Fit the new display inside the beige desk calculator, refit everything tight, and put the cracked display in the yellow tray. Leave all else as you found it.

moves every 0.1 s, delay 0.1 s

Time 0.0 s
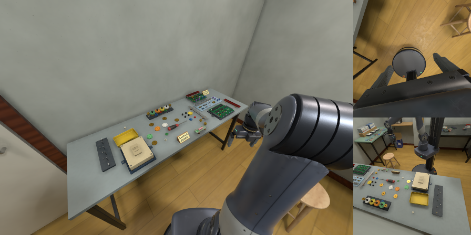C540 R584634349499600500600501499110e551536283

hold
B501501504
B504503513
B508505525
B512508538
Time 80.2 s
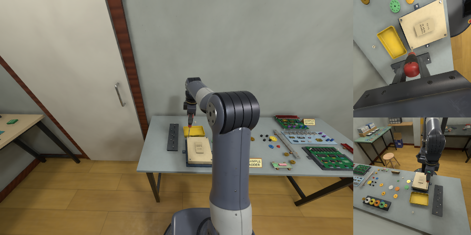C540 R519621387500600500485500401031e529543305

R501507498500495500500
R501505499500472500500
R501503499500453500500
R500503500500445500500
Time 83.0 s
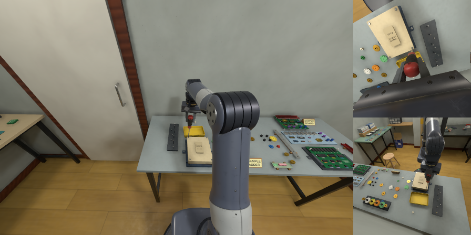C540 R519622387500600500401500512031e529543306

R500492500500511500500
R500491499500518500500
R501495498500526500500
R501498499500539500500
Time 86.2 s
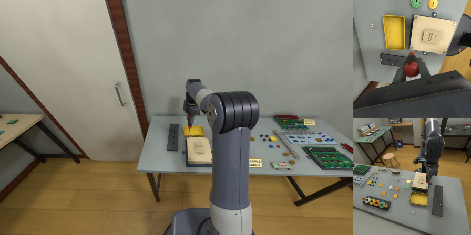C540 R519622387500600500548500412031e529543306

R500502500500442499500
R500502500500442499500
R500502500499442500500
R500503499500442500500
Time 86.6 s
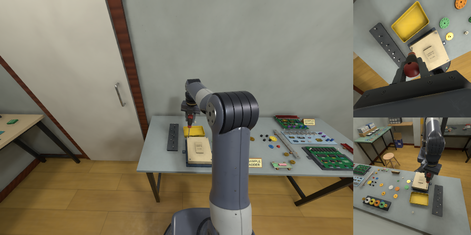C540 R519622387500600500598500480031e529543306

R500503499500442500500
R500503499500443500500
R500503499499442499500
R500503499500442499500
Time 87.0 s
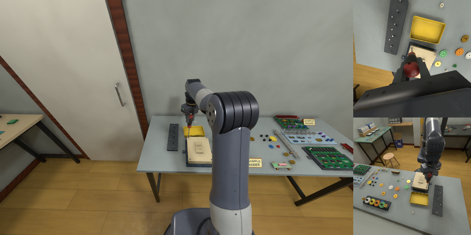C540 R519622387500600501579500562031e529543306

R500503499500442500500
R501503499499443500500
R501503499499443499500
R500503499500442499500
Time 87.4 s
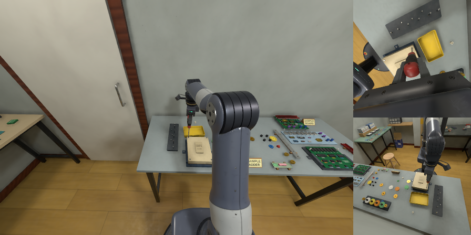C540 R518622387500600501504499600031e529543306

R500503499500442499500
R501503499499442500500
R501503499499442500500
R501503499500443500500
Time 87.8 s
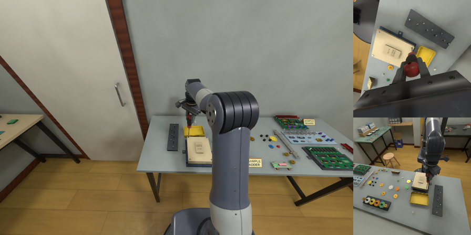C540 R518622387500600500426500568031e529543306

R501503498500446499500
R501503499500466500500
hold
hold
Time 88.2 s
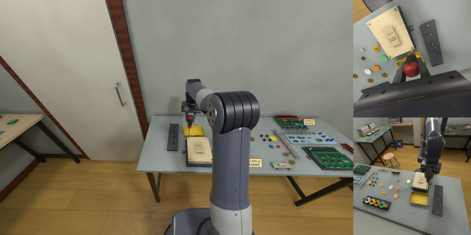C540 R519622387500600500401499513031e529543306

R500503499
R500502499
R500497499500504500500
R500492500500510500500
R501491500500518500500
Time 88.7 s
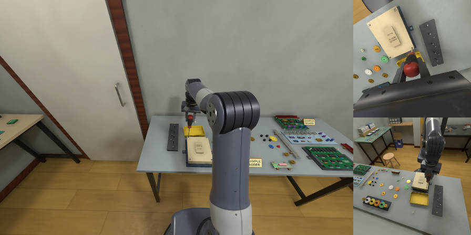C540 R518621387500600500402500517031e529543305

R501495499500526500500
R501498499500539500500
R500499499500551501500
R500500499500557501500
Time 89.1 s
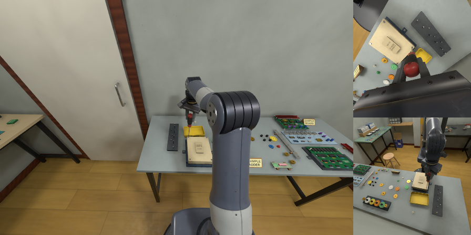C540 R518620387500600500421500562031e529543305

R501499499500557500500
R501499499500557500500
R501499499501558500500
R501499499501557501500
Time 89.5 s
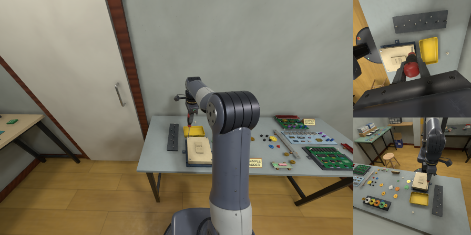C540 R519620387500600500497500600031e529543305

R500499500500556501500
R501499500500557501500
R501500499500558500500
R501499498500557500500
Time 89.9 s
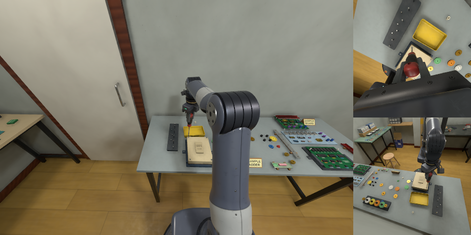C540 R519620387500600500575500567031e529543305

R500499499500557501500
R501499499501558501500
R501499499501557501500
R501499499500557501500
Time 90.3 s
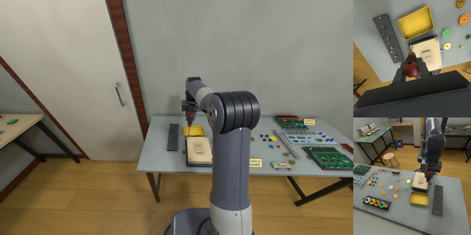C540 R519620387500600500599500485031e529543305

R501499499500557501500
R501499499500557500500
R500499499500556500500
R500499499500557501500
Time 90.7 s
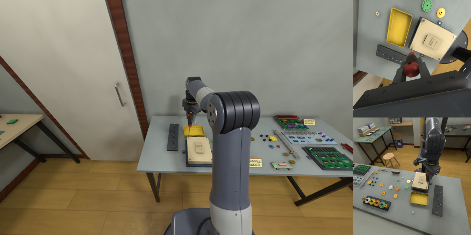C540 R519620387500600500553500415031e529543305

R500499499501555501500
R501501498501541500500
R501503498500526500500
R501506499500510500500
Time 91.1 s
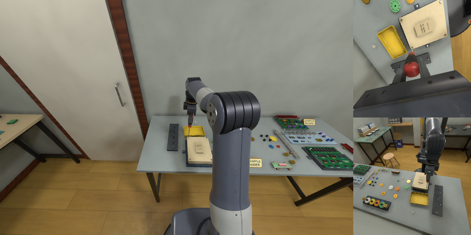C540 R519620387500600500486500401031e529543305

R501507499500495500500
R500505499500473500500
R500502499500453500500
R500502500500444499500
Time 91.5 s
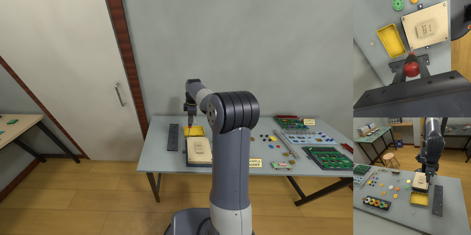C540 R519622387500600500508500400031e529543306

R500502500499443500500
R501502500499443500500
R501503499500443500500
R500503499500442500500
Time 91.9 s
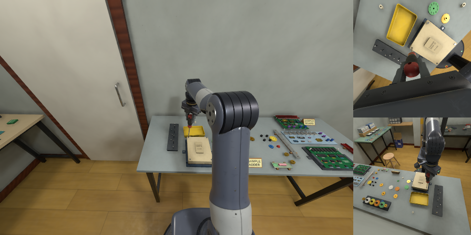C540 R519622387500600500580500440031e529543306

R500503499500441499500
R500503499499442499500
R501503499499442500500
R501503499499442500500
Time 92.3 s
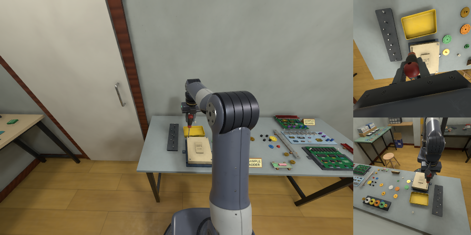C540 R519622387500600501597500523031e529543306

R500503499500443499500
R500503499500442499500
R500503499499442499500
R501503499499442499500
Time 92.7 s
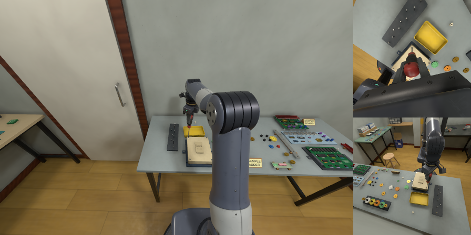C540 R518622387500600501545499589031e529543306

R501503499500443499500
R501503499500443500500
R501503499499442499500
R500503499500442499500
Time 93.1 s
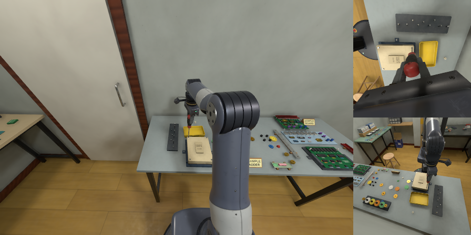C540 R518622387500600501462499593031e529543306

R501503499500442499500
R501503499500442499500
R501503499500446499500
R501503499500466500500
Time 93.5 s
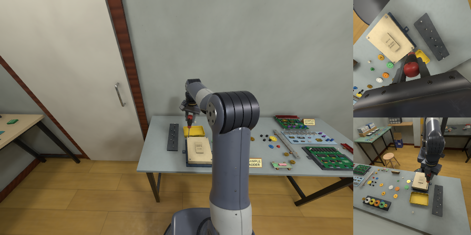C540 R518622387500600501405500532031e529543306

R501503500500487500500
hold
hold
R500501499500505500500
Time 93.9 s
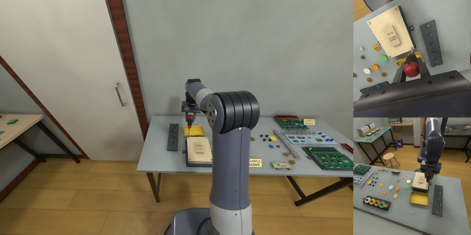C540 R519622387500600500401500512031e529543306

R500499499500509500500
R500496499500507500500
R501493499500506500500
R501488498500515500500
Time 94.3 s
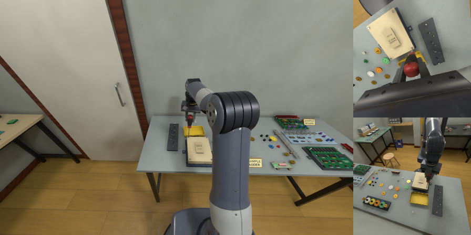C540 R518621387500600500402500522031e529543305

R501486496500527500500
R500487493500540500500
R500489490500549501500
R501492487500552501500
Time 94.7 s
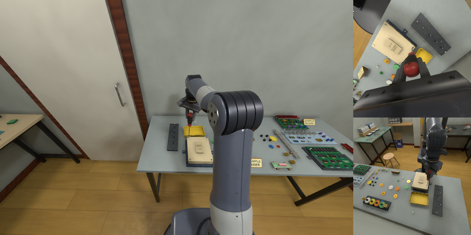C540 R518616385500600500424500565031e529542303

R501496486500552500500
R500498485500553500500
R500500484500553500500
R501500484500553501500
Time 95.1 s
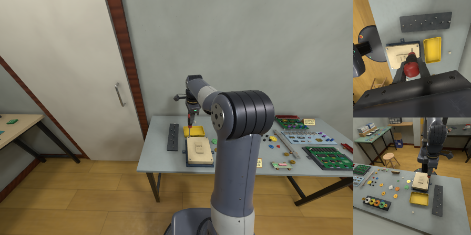C540 R518615379500600500494500600031e530539298

R501500485500553501500
R501500485500553500500
R501500484500553500500
R501501484500553501500
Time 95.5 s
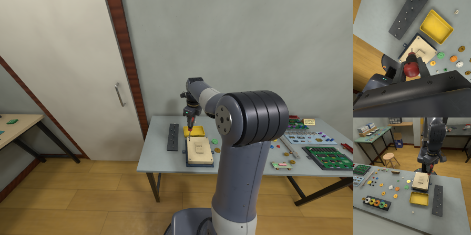C540 R518615372500600500568500574031e530536292

R501501485500554501500
R501501485500553500500
R501500484500553500500
R501500484500554501500
